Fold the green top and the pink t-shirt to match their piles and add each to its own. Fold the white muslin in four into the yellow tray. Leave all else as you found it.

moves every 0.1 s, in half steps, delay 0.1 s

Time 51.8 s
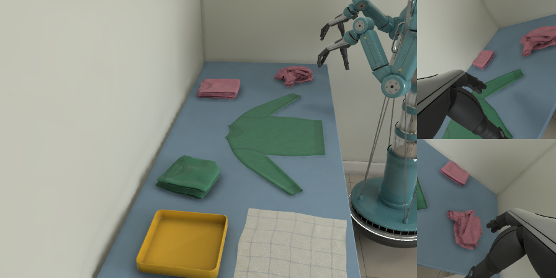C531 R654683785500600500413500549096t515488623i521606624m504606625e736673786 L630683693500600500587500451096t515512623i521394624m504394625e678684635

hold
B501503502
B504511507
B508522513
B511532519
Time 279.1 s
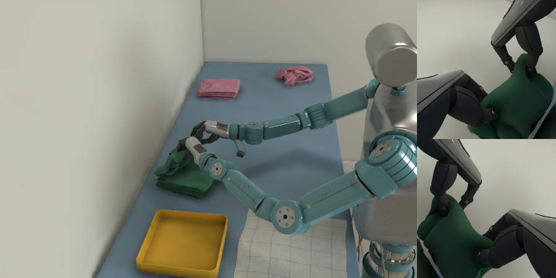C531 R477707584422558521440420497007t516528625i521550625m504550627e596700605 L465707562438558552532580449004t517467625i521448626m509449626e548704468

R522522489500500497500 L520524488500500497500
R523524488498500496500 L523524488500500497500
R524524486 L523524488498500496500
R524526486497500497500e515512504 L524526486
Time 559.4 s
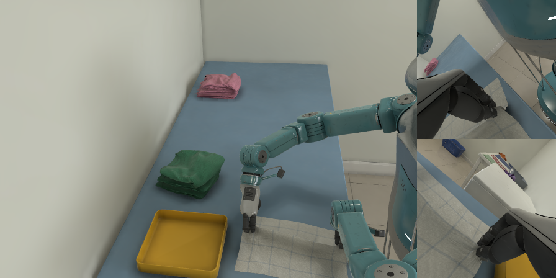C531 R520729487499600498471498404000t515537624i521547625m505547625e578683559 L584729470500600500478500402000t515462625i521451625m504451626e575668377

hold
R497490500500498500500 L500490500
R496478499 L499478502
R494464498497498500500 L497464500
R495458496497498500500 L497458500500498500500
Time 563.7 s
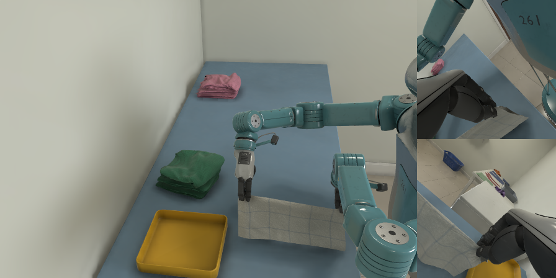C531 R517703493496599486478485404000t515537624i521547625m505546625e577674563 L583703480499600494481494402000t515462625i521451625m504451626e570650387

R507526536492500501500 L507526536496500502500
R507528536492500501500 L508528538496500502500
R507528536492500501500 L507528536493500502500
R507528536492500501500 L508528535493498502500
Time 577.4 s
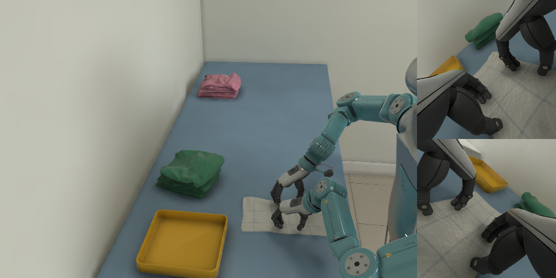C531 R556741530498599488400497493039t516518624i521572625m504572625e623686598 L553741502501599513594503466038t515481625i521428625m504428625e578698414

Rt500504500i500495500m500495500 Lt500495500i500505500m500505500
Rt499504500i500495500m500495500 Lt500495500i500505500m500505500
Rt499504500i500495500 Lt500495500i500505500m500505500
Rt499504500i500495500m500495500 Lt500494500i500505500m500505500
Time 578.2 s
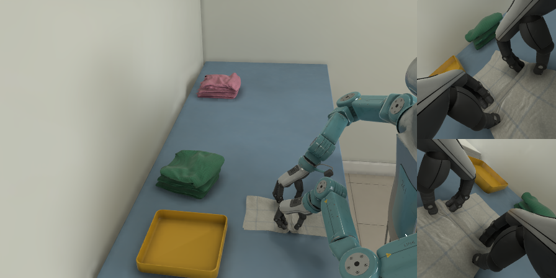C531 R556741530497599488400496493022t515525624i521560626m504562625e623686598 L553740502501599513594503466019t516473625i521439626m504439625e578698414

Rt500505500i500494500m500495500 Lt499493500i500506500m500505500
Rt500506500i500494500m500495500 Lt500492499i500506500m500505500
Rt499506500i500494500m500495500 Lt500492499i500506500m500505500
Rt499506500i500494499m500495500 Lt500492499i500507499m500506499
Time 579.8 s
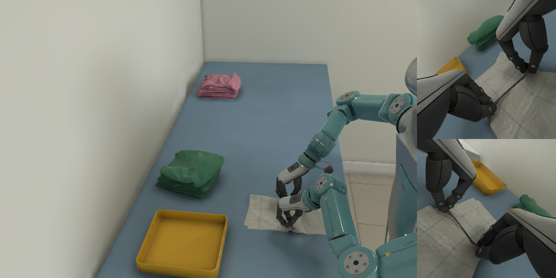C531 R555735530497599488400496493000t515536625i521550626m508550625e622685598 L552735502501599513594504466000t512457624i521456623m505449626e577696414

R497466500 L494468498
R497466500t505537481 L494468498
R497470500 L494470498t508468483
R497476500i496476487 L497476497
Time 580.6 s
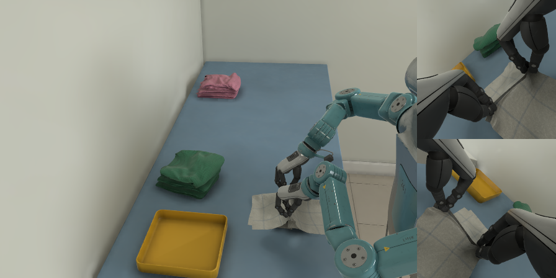C531 R554726530497599488400496493000t515536625i522550626m505550625e621682599 L551726502501599513594503466000t511456624i521457623m505449626e574692414

R500502500
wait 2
R500500500 L498500499
R497492500 L497494497499500502500
R496484499500502503500e493492499 L495484496500500503500
R494476498 L492476494500500503500
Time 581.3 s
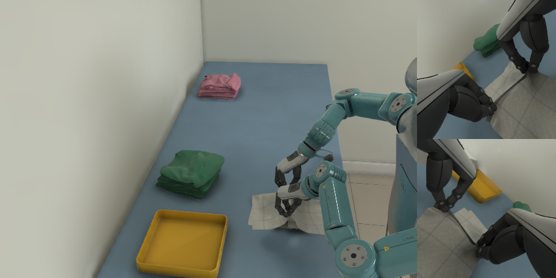C531 R554725529497599488400496493000t515536625i522550626m505550625e620681599 L550725502500599513594504466000t511456623i521457623m505449626e574691414

R494470498502500504500 L489470494500500503500
R491466498502500504500 L489466494499502504500
R491466498500502503500 L489466494
R491466498500502503500 L489466494501500506500
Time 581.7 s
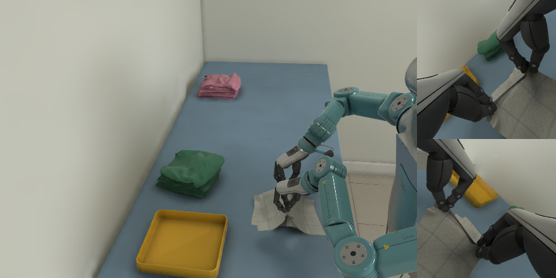C531 R552718529494599489400493494000t515536625i522550626m505550625e618680598 L548718501498599513593506465000t511456624i521457623m505449626e572688414

R493468497500502503500 L489468494
R494470498502500504500 L489472494500500503500
R494478498500500503500 L491478495
R497488500 L495488496
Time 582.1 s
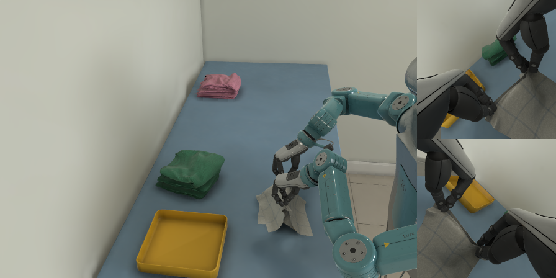C531 R551712528492599489401491494000t515536625i522550626m505550625e615679598 L547712500496599513593509465000t511456624i521457623m505449626e571685414

R499496502 L498496499499500502500
hold
hold
hold
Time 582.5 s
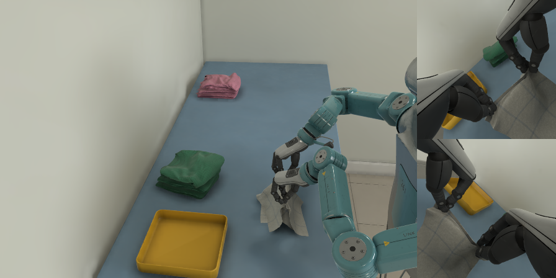C531 R550711528492599489401491494000t515536625i522550626m505550625e615679598 L546711500495599513593509465000t511456624i521457623m505449626e571685414

L498508499503500500500
L500516500
L499524502506500499500
L500528503508500499500e504514488
L500530503508500499500e507516488
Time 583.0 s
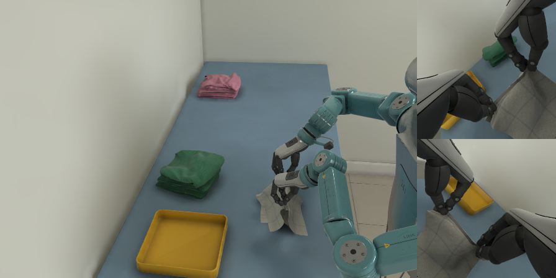C531 R550711528492599489401491495000t515536625i522550626m505550625e615679598 L546715501496598517593510465000t511456623i521457623m505449626e572688412

L500530503506500499500
L500526503506500499500
L500522503506500499500
L499514502
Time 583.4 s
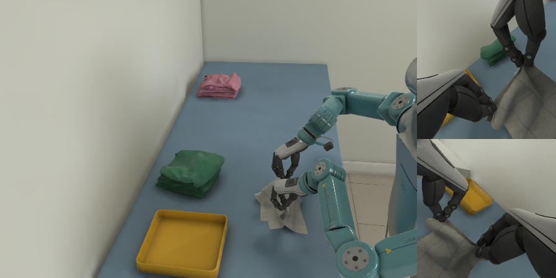C531 R550712528492599489401491495000t515536625i522550626m505550625e615679598 L546720502496598521593511465000t511456623i521457623m505449627e574691411

hold
hold
hold
L501500498t507474487i498513493m500511494
L501496498t504499498i500491502m499492499
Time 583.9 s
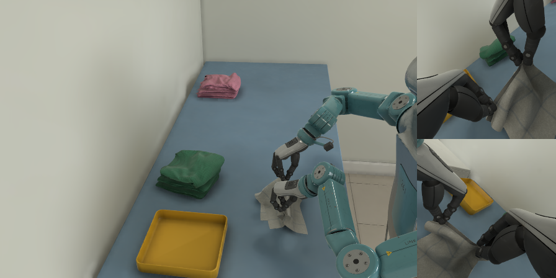C531 R550712528492599489401491495000t515536625i522550626m505550625e615679598 L546720502496598522593511465000t511456623i521456623m504448627e574691411

L500494500t504525502i503467504m500469501
L500494500t504533502i501458502m501466499
L502492501t502535501i500467500m501474499
L502492501i498483498m500488498
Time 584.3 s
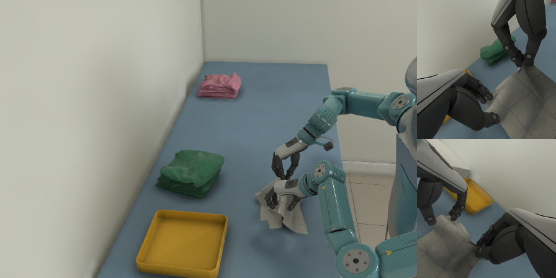C531 R550711528492599489401491495000t515536625i522550625m505550625e615679598 L546719502496598522593511465058t515488625i522416626m504415626e574691411

L502492501t500510499i499494499
L502492501
hold
hold
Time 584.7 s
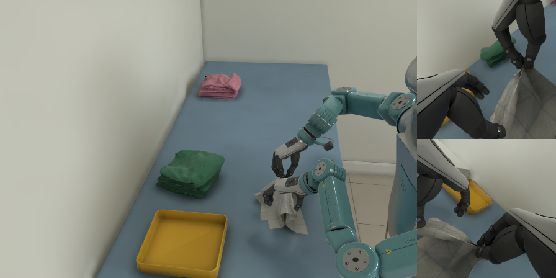C531 R550711528492599489401491495000t515536625i522550625m505550625e615679598 L547718502496598522593511465067t515494624i521412626m504412625e573690411

hold
hold
hold
hold
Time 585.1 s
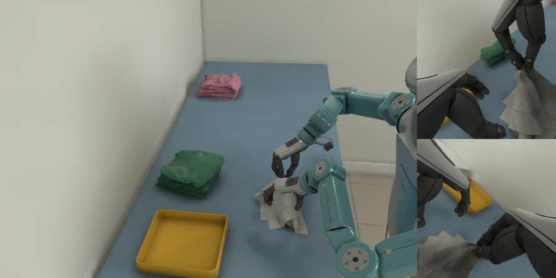C531 R550711528492599489401491495000t515536625i522550625m505550625e615679598 L547718502496598522593511465067t515494624i521412626m504412625e573690411

hold
hold
hold
hold
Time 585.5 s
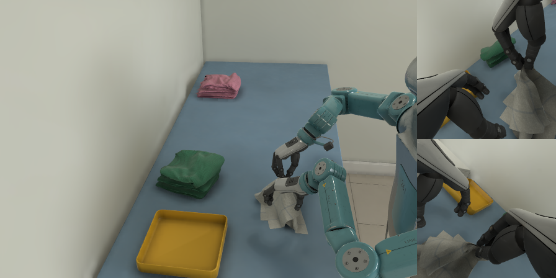C531 R550711528492599489401491495000t515536625i522550625m505550625e615679598 L547718502496598522593511465067t515494624i521412626m504412625e573690411

hold
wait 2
L505500497498506499500
L511500493498510499500
L515502491497514497500
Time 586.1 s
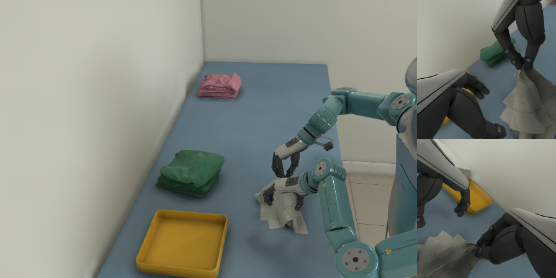C531 R550711528492599489401491494000t515536625i522550625m505550625e615679598 L547718502497598521592511463067t515494624i521412626m504412625e573690410

L516504490494518498500
L519504489494522498500
L523506488494524498500
L524508486494526498500
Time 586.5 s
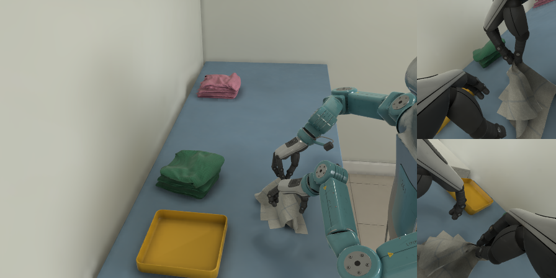C531 R550711528492599489401491494000t515536625i522550625m505550625e615679598 L552719499502599517585507449067t515494624i521412626m504412625e573689406

L526510487493528497500
L524512489493528497500e495488481
L524512489493530497500
L523512490493530497500
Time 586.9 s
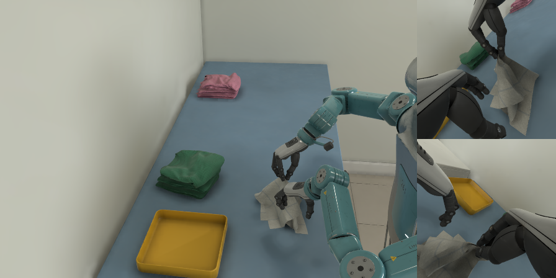C531 R550712528492599489401491495000t515536625i522550625m505550625e615679598 L557721497506599512575504434067t515494624i521412626m504412625e573688402

L523512493493530497500
L522514495491528495500
L521514496493528497500
L521516496494530498500
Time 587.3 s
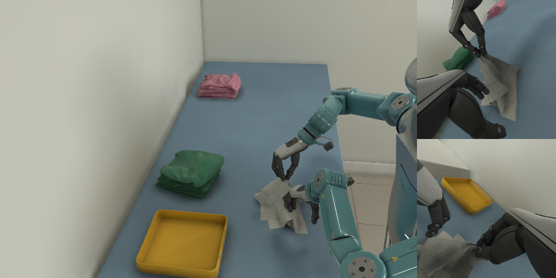C531 R550711528492599489401491495000t515536625i522550625m505550625e615679598 L562723495510599504559497419067t515494624i521412626m504412625e572686400

L521518496494530498500
L521518499493530499500
L523520500493530499500
L520524501494530498500
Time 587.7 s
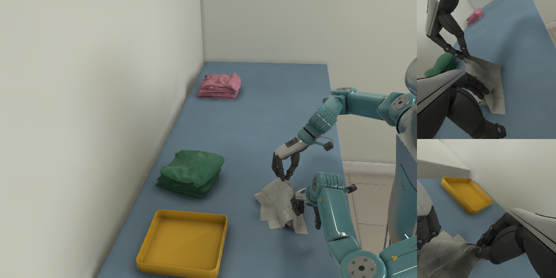C531 R550711528492599489401491495000t515536625i522550625m505550625e615679598 L566727494511599497540493409067t515494624i521412626m504412625e572686401

L516526500494528498500
L512526502494528498500
L509528502496524499500
L500530503497516500500
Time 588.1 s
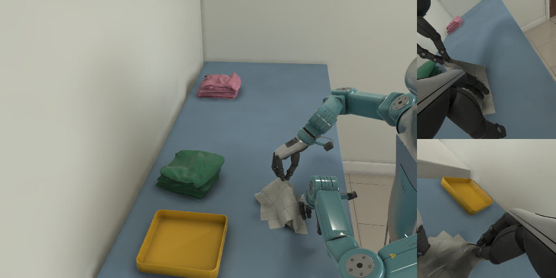C531 R550711528492599489401491495000t515536625i522550625m505550625e615679598 L569733494511599491520489403067t515494624i521412626m504412625e572687403

L493530502
L490526502
L493522502
L496512502
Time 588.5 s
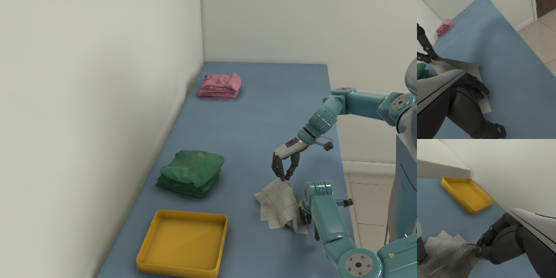C531 R550711528492599489401491495000t515536625i522550625m505550625e615679598 L568738494510599489516488402067t515494624i521412626m504412625e573689404

L499504502
hold
hold
R502506501 L503502500
R504514501 L507502498m500499500
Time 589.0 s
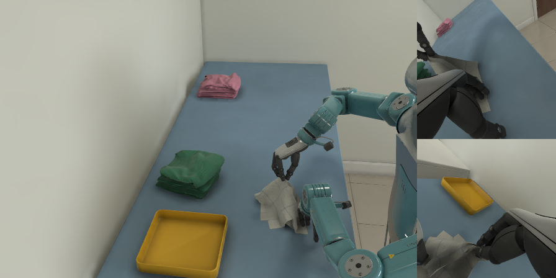C531 R550712528492599489401491494000t515536625i522550625m505550625e616679598 L568739495510599490516488402067t515494624i521412626m504413625e573690404

R506520499 L511502496
R508524499 L515502494
R510528500 L521502494m501499501
R510532500 L525502492e502498491
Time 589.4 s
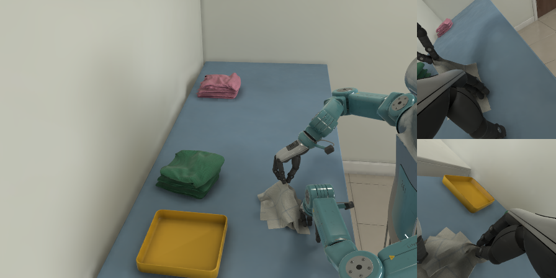C531 R552717528492599489401491494000t515536625i522550625m505550625e618681598 L571739494510599490516488402067t515494624i521412626m504412625e574690403

R510534500 L525502492e500498490
R511534499 L528502491
R513532500 L529502493
R513532500 L530502491
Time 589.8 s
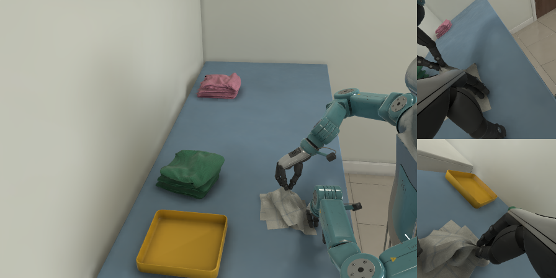C531 R554723528492599489401491494000t515536625i522550625m505550625e620682599 L576739492510599490516489402068t515494624i521412626m505411626e574690401

R513534500 L532502489
R511534499500500497500 L532504489m499500500
R513532500 L532504489
R513532500 L532502489m500501500
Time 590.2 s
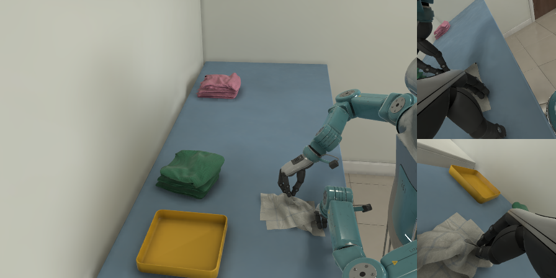C531 R557731528493599489400492494000t515536625i522550625m505550625e622684599 L583739490510599490516489402068t515494624i521412626m504411625e575692399

R511528499 L532502489
R510524500 L528502491
R508518499 L522502492
R506516499 L518502494
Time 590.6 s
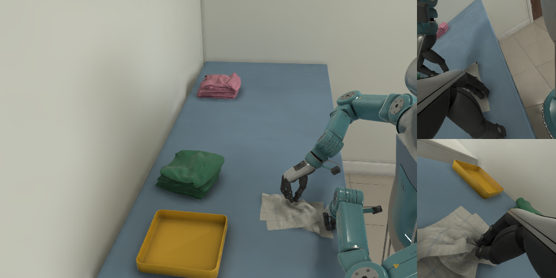C531 R559735528493599489400492495000t515536625i522550625m505550625e624686599 L588739488510599490516488402067t515494624i521412626m504412625e576693398

hold
hold
L500502500
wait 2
Rt504534484i497480489m500491494
Rt502517493i499494497m500501498
